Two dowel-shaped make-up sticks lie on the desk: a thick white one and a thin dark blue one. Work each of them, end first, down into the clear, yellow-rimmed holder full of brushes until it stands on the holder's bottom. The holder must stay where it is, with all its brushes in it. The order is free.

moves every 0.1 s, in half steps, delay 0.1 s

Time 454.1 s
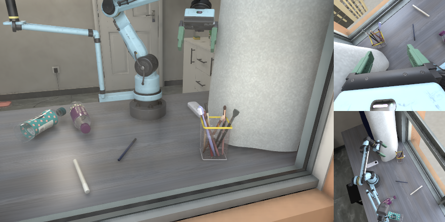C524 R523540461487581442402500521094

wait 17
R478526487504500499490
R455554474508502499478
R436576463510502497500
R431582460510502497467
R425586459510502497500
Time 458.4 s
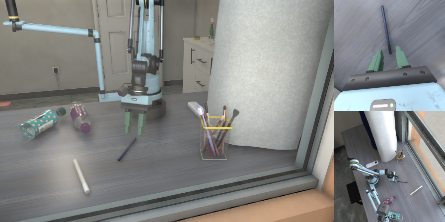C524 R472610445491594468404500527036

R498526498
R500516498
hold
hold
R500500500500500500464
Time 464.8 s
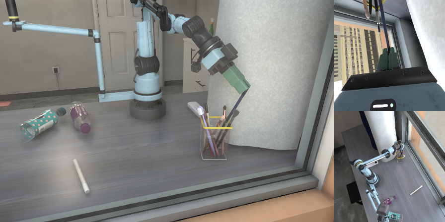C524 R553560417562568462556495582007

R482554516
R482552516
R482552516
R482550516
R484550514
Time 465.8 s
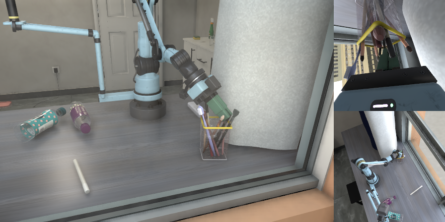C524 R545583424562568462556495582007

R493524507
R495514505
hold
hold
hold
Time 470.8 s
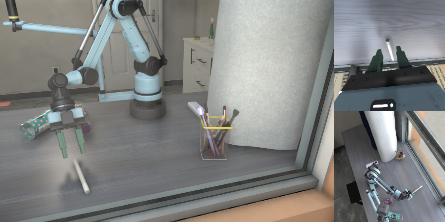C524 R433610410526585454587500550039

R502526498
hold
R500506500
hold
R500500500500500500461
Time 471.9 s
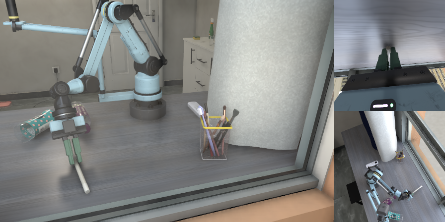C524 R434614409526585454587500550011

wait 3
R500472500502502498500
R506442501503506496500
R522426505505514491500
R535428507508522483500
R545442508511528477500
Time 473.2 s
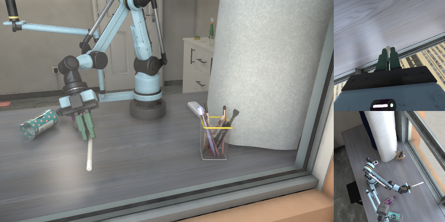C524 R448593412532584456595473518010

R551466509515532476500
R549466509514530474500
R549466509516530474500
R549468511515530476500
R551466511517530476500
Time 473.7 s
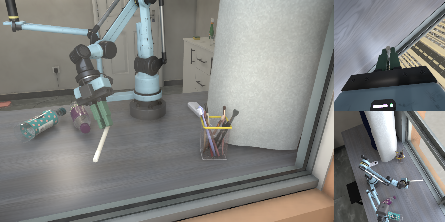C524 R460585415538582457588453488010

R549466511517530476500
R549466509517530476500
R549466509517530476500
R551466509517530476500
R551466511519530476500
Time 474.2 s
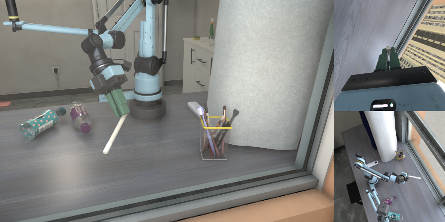C524 R471577417543581459572442462010

R551466511519530476500
R549466509519530476500
R549466509519530476500
R549466509521530477500
R549466511521530477500
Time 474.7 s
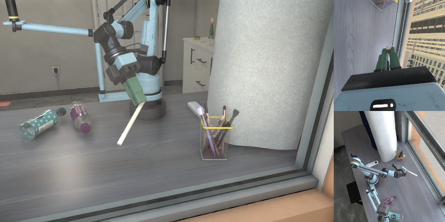C524 R485568420548578461544439434010

R549466511521528477500
R551466511521528479500
R553466509521528479500
R553468509521528477500
R553468507521528477500
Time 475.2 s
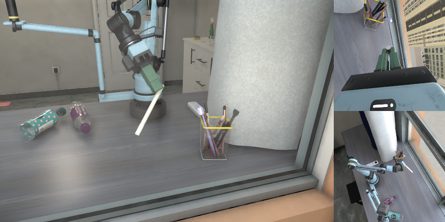C524 R497560422553576462515448416010

R555470508523528477500
R557472508523526477500
R561472508523526477500
R562474507523526477500
R568476507526526475500
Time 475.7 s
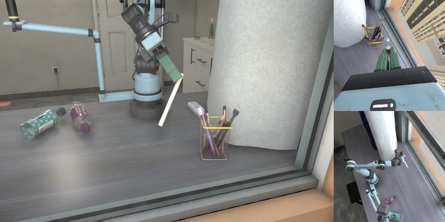C524 R510553424558573464489463408010

R570478506526526475500
R576480504524526475500
R581484501524524475500
R589490500524522475500
R591498498524520475500
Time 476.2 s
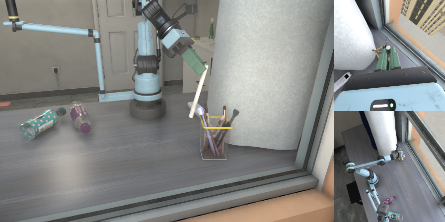C524 R528548425565568465463488408010

R579502497519516480500
R559504496512512484500
R533502498507506491500
R512502500
R502500498
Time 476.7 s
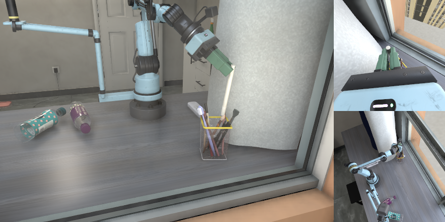C524 R545548424571562466452507413010

hold
hold
R497522504
R495546505
R495560507
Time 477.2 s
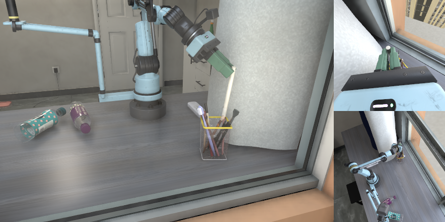C524 R545552425571562466452507413010

R495560507
R495560507
R495558507
R497558508
R497556508
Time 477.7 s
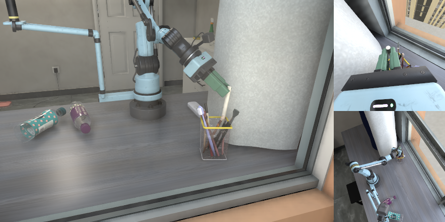C524 R544567427571562466452507413010

R497552506
R495548505
R495542505
R497534504
R497528504
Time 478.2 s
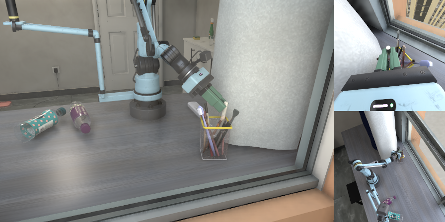C524 R543577428571562466452507413010

R499524504
R500516502
R500506500
hold
hold
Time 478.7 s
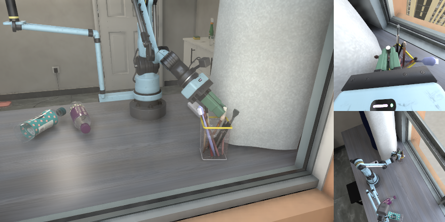C524 R543581428571562466452508413010

R500502500500500502510
R500502500500500502507
hold
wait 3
R498490500
R494474501
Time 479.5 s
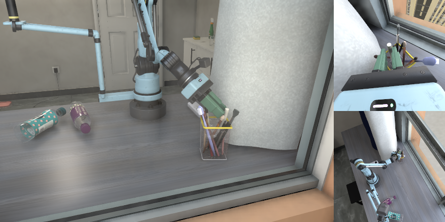C524 R543581428570562466452507413017

R487454504500500500505
R478442511502500502500
R467436520503500506515
R453432530506500513500
R444434537508500515511
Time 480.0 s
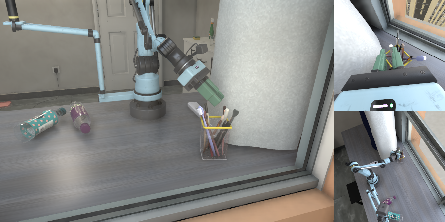C524 R537569431568565467451507413032

R444436539508500515500
R453446532506500513500
R464460523505500511500
R478474515
hold
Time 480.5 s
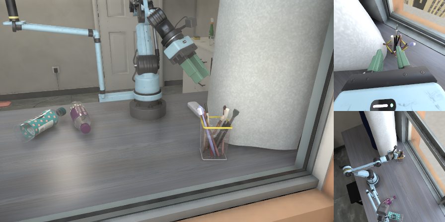C524 R526556439561574471451506413038

R498498502500500500503
hold
hold
hold
hold
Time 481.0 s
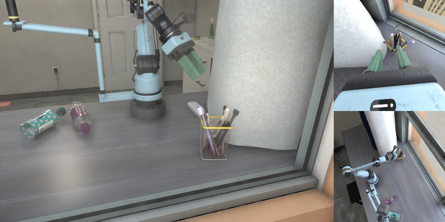C524 R525555439560574471451506413041

hold
hold
hold
hold
hold
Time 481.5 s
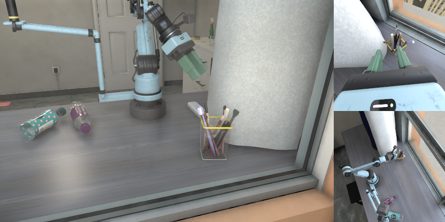C524 R525555439560574471451506413041

hold
hold
hold
hold
hold
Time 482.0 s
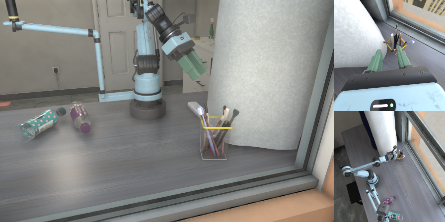C524 R525555439560574471451506413041

done
